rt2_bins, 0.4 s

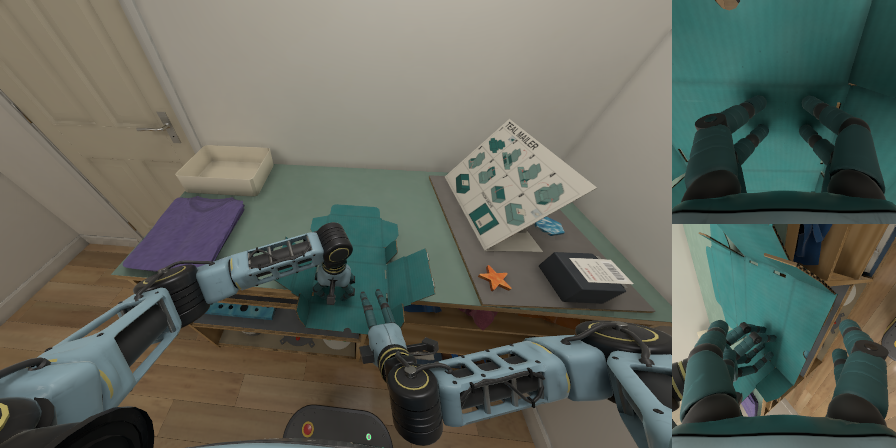R 328 -66 74, 70 14 -70, -67 -19 -72, 112, tips 19 -66 132, 19 66 131, -19 66 131, -19 -66 131. L 430 39 18, 1 0 -100, 0 100 0, 36, tips 19 26 131, 19 -26 131, -19 -26 131, -19 26 131. Base. Camera 128 7 616, 68 6 -73, 9 -100 0

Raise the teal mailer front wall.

0 119 125 116 151 73 164 0 128 128 128 128 128 128 128 128 128 128 128 128 128 128 128 128 128 128 158 128 128 127 128 128 128 128 128 128 128 128 128 128 128 128
